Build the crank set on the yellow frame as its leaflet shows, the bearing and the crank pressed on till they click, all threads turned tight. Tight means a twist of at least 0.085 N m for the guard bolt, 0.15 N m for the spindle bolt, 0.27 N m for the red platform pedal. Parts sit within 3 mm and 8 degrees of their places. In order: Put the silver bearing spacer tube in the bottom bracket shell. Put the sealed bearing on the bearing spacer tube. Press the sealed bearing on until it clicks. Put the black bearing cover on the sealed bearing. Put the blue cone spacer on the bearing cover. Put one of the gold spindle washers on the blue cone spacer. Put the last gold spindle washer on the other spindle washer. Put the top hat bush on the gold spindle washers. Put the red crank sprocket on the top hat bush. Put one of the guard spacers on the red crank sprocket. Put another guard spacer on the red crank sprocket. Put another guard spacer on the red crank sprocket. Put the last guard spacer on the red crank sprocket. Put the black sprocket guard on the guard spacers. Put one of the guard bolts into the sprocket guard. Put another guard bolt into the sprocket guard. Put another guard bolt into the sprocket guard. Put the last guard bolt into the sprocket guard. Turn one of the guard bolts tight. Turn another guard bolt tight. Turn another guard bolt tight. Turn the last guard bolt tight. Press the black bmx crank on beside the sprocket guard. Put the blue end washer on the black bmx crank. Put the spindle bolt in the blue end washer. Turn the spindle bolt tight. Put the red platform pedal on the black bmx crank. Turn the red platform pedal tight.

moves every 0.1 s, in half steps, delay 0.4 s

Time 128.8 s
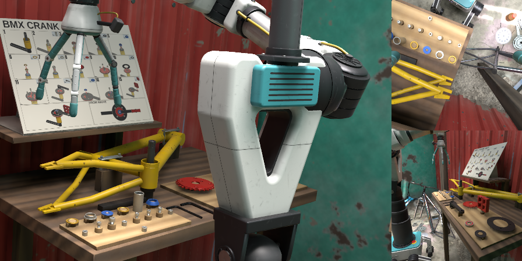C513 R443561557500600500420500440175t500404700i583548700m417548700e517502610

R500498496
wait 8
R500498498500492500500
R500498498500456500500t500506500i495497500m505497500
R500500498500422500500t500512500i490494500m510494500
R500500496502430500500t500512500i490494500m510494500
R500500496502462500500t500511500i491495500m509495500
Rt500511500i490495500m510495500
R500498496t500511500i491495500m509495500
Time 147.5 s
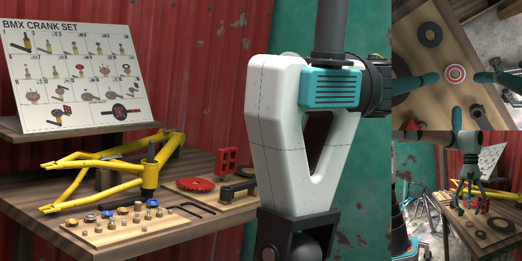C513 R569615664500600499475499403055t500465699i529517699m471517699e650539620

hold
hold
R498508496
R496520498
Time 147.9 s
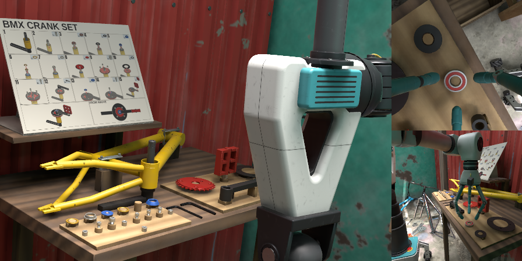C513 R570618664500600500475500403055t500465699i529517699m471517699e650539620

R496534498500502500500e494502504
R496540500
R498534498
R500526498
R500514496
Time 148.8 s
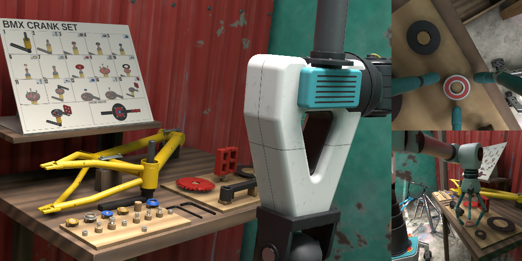C513 R569627665500600500475500403055t500465699i529517699m471517699e649540621

Rt500503500i498499500m502499500
Rt500505500i496497500m504498500
Rm504498500
Rt500505500i496497500m504498500
Rt500505500i496498500m504497500
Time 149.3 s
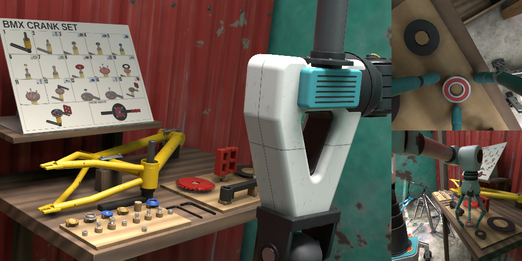C513 R569628665500600500475500403054t500466699i529517699m471517699e649541621

Rt500505500i496498500m504497500
Rt500505500i496498500m504498500
Rt500499500i496498500m500501500
Rt500505498i493496498m507496498
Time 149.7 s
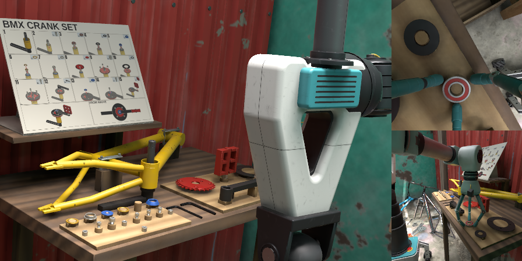C513 R569628665500600500475500403041t500473699i524513699m476514699e649541621

Rt500512496i485491495m515491495
R498498498m515491495
hold
hold
hold
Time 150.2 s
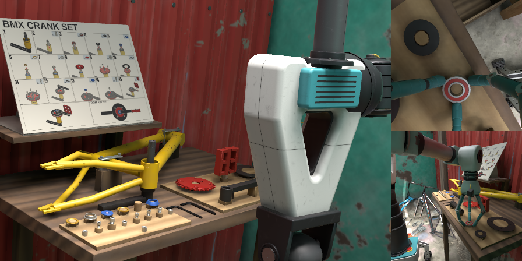C513 R569628665500600500475500403036t500476699i521512699m478513699e649541621

R500494498
R500490498
R500482498
R498472496
R494456492
R483440489
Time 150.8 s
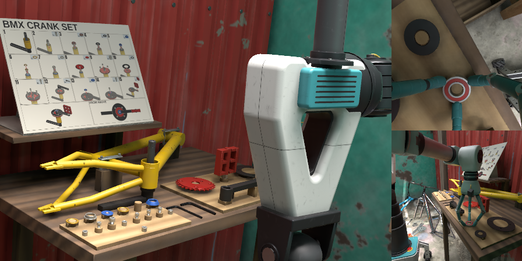C513 R569628665500600500475500403036t500476699i521512699m479513699e649541621

R463426480t500512497i484490494m516490495
R442418469t500514496i481489493m518488494
R422420460t500516496i479488492m520487493
R411428455e444486537
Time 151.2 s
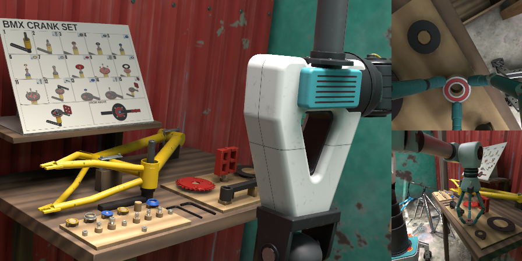C513 R568623664500600500475500403036t500476699i521512699m479513699e649539621

R405438449i480488493m520488493
R403444449i481487493
R401452447
R397454448500500500500
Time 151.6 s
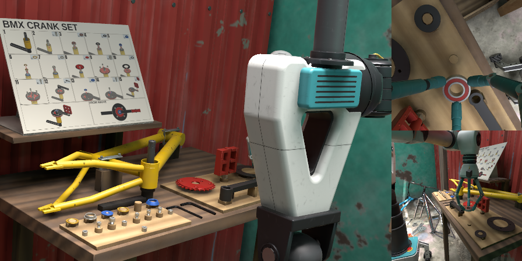C513 R560611660500600500475500403035t500476699i520512699m479512699e644538624

R395458446e414484535
R397462446
R397466444
R395468444
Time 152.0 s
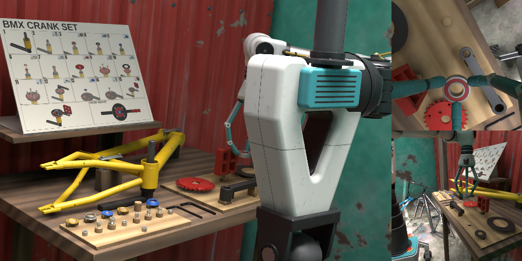C513 R540600650500600500475500403035t500476699i520512699m479512699e627536634

R393470444
R393472444
R395476444e392484506
R393478444e396484502
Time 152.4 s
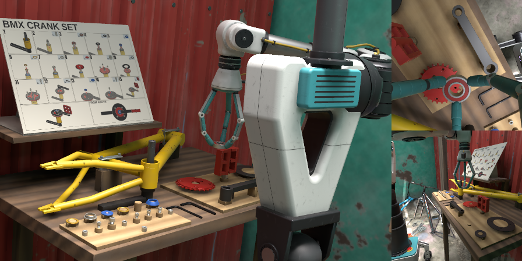C513 R523594642500600500475500403035t500476699i521512699m479512699e614533638

R393482444e396484496
R399486445
R418492456
R442496467
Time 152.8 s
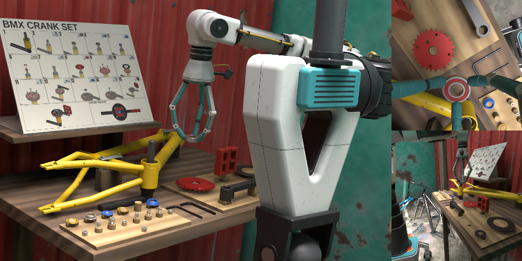C513 R502589631501600500475500403035t500476699i521512699m479512699e588530641

R465500480
R479502487
hold
hold
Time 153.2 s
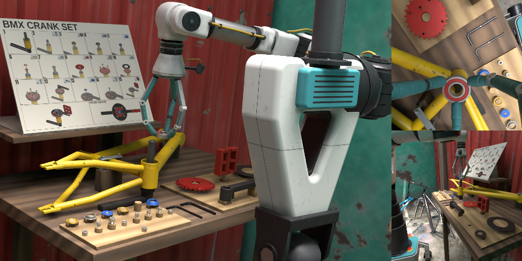C513 R484587623501600500475500403035t500476699i521512699m479512699e572528639

R500498498
hold
hold
R502502498
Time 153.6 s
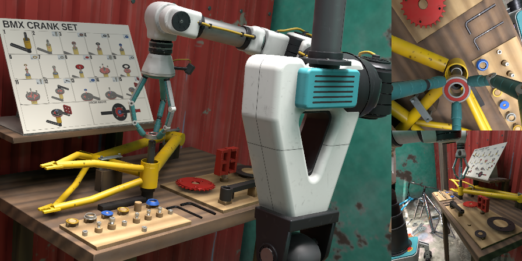C513 R480588621500600500475500403035t500476699i521512699m479512699e569529639

R502504498
R502508498
R500506496
R500508496
R500506496
R500508496
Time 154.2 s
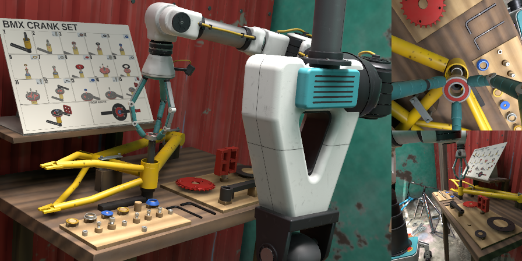C513 R481589621500600500475500403035t500476699i521512699m479512699e570529639

R500506498
R500506498
R500508496t500515496i481486492m521489493
R500512496
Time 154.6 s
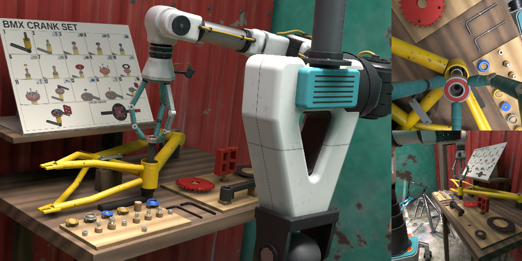C513 R481591621500600500475500403035t500476699i521512699m479512699e570530639

R500518496
R500532498
R500544498i479488492m519488493
R500544498
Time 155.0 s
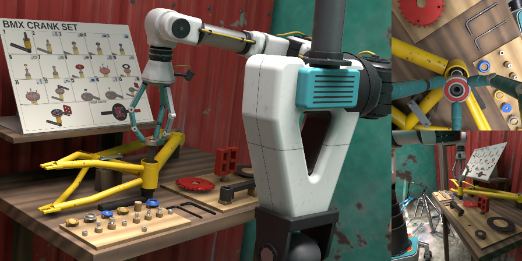C513 R481593621500600500475500403035t500476699i521511699m479512699e570531639

R500532498500500500500
R500520496
R500512498
hold
